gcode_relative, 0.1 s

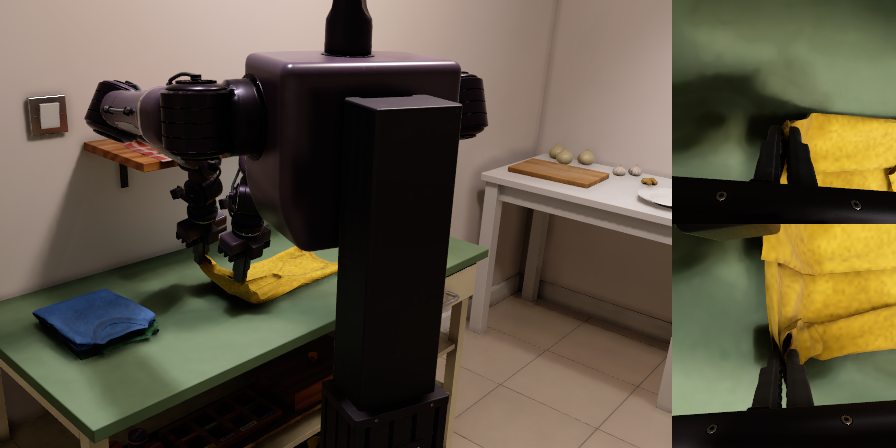R 483 20 868, 28 2 -96, 33 -94 8, 4. L 621 70 867, 35 -5 -93, 31 -94 17, 5. Base. Camera -859 495 1492, 83 -44 -33, -46 -89 4

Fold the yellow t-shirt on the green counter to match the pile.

T1 G91 G1 X1.1 Y-5.7 Z6.4 A0.6 B-0.2 C0.3 S1.8
T2 G91 G1 X0.8 Y-5.9 Z6.2 A0.2 B-0.4 C-0.1 S2.9
